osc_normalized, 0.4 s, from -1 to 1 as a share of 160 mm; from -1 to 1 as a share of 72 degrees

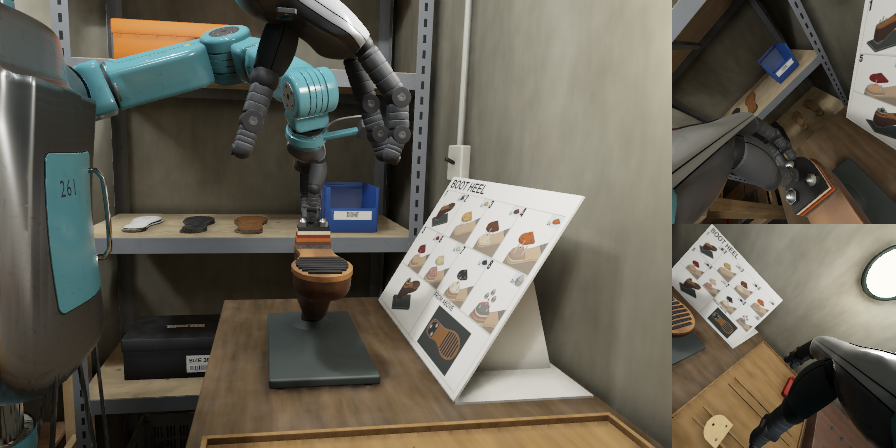R 388 -310 318, 0 0 -100, 100 0 0, 96, tips 15 -12 123, 21 106 124, 4 106 125. L 471 133 202, 0 0 -100, -10 -99 0, 9, tips 13 -32 125, 24 -56 125, 6 -56 125. Base. Camera 307 -702 314, 24 96 -15, 97 -24 2

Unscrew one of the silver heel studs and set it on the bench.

[0.000, 0.000, 0.000, 0.000, 0.000, 0.000, -1.00, 0.000, 0.000, 0.000, 0.000, 0.000, 0.000, 0.000, 0.000, 0.000, 0.006, -0.001, 0.003, 0.002, -0.003, -0.564, 0.66, 0.002, 0.031, -0.003, 0.000, -0.032, 0.005, 0.000, -0.028, 0.001, 0.000, 0.000, 0.000]
